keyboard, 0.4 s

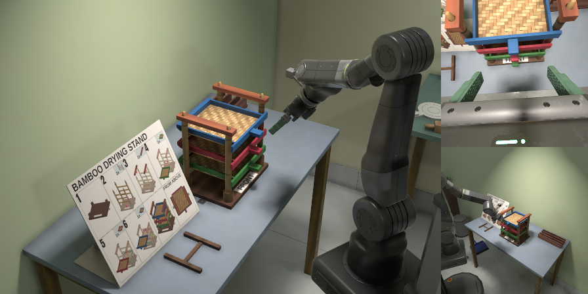R 182 949 1499, -51 80 31, 51 -1 86, 110. Base. Camera 1253, 0 57 82, 100 1 0

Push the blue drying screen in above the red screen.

> d18 r8 s11
